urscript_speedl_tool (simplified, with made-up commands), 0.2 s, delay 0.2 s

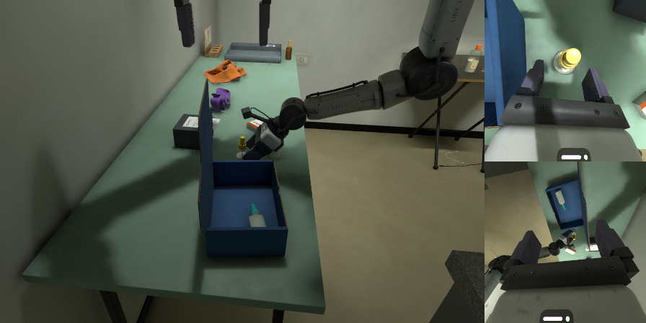R -22 94 458, 4 100 -4, -100 4 5, 94. L 30 490 785, -65 76 6, 9 0 100, 66. Base. Camera 1355, 1 56 83, 100 -1 0

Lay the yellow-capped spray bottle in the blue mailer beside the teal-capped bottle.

right: speedl(in_tool([0.000, 0.000, 0.000, 0.00, 0.00, 0.00]), a=5)
right: rq_move(0)
left: speedl(in_tool([0.002, 0.002, 0.009, 0.00, 0.00, 0.00]), a=5)
left: rq_move(75)
set_base([0.000, 0.000, 0.00])
